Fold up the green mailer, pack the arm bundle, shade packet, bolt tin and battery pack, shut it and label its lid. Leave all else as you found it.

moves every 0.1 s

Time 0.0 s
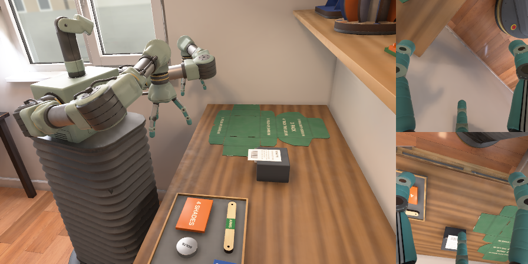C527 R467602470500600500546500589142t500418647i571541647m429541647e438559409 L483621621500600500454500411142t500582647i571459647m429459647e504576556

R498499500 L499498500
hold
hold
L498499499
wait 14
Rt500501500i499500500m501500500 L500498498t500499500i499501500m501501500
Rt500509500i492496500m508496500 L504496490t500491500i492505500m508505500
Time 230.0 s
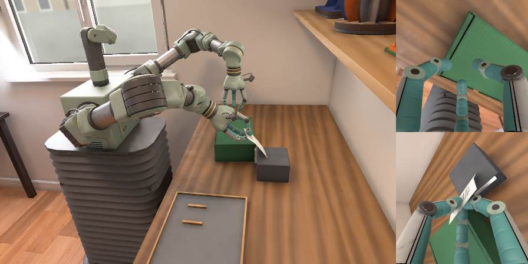C527 R537615468576564505436576495000t500493645i505504643m495503643e466554406 L535619539500600500581501441036t500526647i523487647m478487647e492553595

R480466506501478500500t500523484i477486480m524486479e471493471
R477470509500477500500t500524483i476486479e474495475
R475475514500477500500i475485478m525485478e478497480
R475482520500477500500t500525482i475485477m526484476e485498486
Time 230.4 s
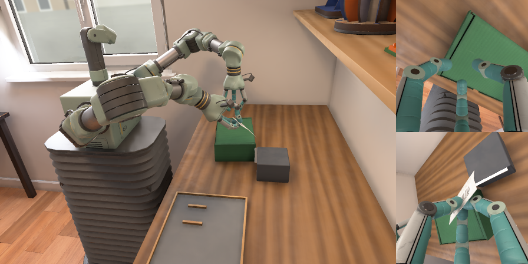C527 R529605472572565526439576478000t500493645i505504643m495503643e456551397 L535619539500600500581500441036t500526647i523487647m478487647e492553595

R479489527501478500500m526484477e494501494
R487495533500478500500
R495501536500478500500
R503504537500477500500
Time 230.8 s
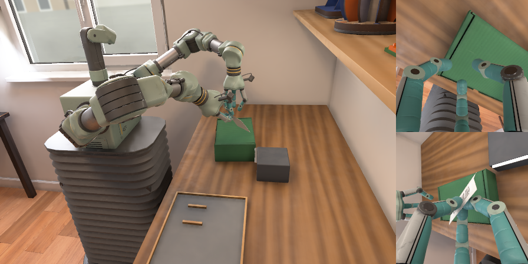C527 R524604484562565545448576462000t500493645i505504643m495503643e456551396 L535619539500600500581501441036t500526647i523487647m478487647e493553595

R508505536501478500500
R511506536501478500500
R512506535501478500500
R512506533500477499500
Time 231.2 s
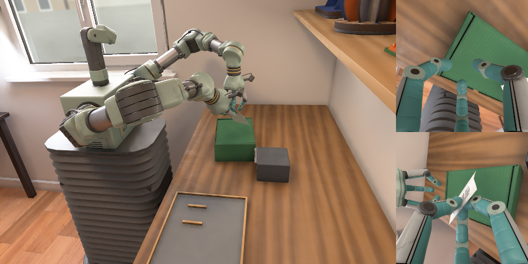C527 R528607498547565560460576449000t500493645i505504643m495503643e464556402 L535619539500600500581501441036t500526647i523487647m478487647e493553595

R511506530500477499500
R510506527500477499500
R508505522500477500500
R505504519500477500500
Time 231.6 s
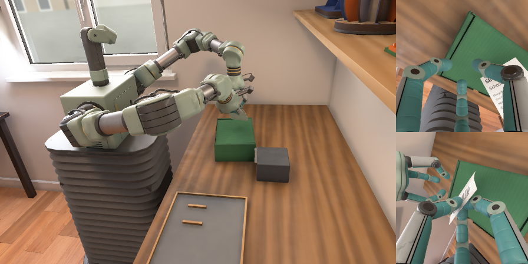C527 R531609508528565571476576440000t500493645i505504643m495503643e473566408 L535619539500600500581500441036t500526647i523487647m478487647e492553595

R503503516501477499500
R502503513501477499500
R501502509501482499500
R499500505501489499500
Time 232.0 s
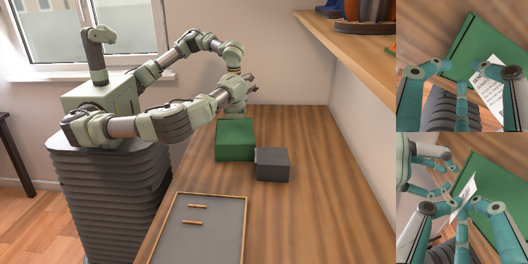C527 R532610513509564576492577436000t500493645i505504643m495503643e479576414 L535619539500600500581500441036t500526647i523487647m478487647e492553595

hold
hold
hold
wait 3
R500500499499500500500
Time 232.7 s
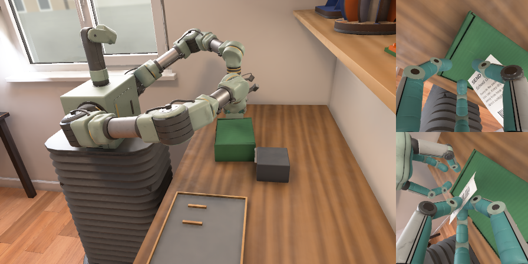C527 R532610513508564577494577437000t500493645i505504643m495503643e480577415 L535619539500600500581500441036t500526647i523487647m478487647e492553595

hold
hold
hold
R499504499500497500500
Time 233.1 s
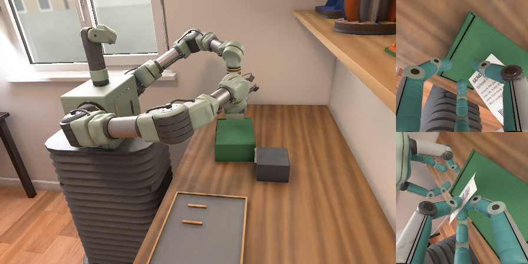C527 R532611513508564576494577436000t500493645i505504643m495503643e480577416 L535619539500600500581500441036t500526647i523487647m478487647e492553595

R499510499500494500500
R499514500500494500500
R499513499
R498514494
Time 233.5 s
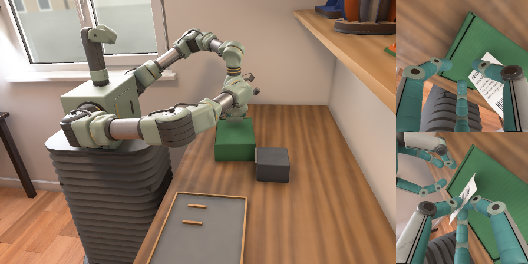C527 R532615513503564576497576436000t500493645i505504643m495503643e481580417 L535619539500600500581501441036t500526647i523487647m478487647e492553595

R497516488 L498499498
R496519484 L497502490
R497522484 L496507481
R497523487 L496514474
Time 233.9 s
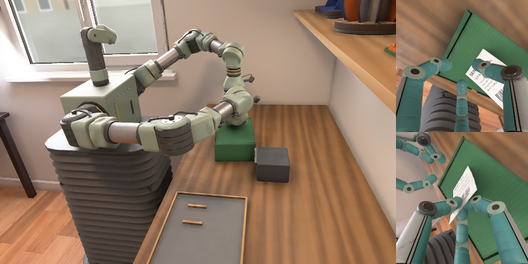C527 R531622508503564576498576436000t500493645i505504643m495503643e480585413 L534620537500600500581501441036t500526647i523487647m478487647e494554593

R498523489 L496519474
R498519492 L496521479
R498515495 L497520486499500499500
R498508497 L498517492
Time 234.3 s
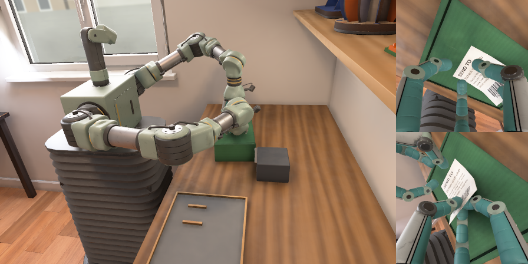C527 R531630505503564577498577436000t500493645i505504643m495503643e479590410 L534628528500600500581501441036t500526647i523487647m478487647e497557588

R498503499 L498515496
L498512498
L498509499
L499505500
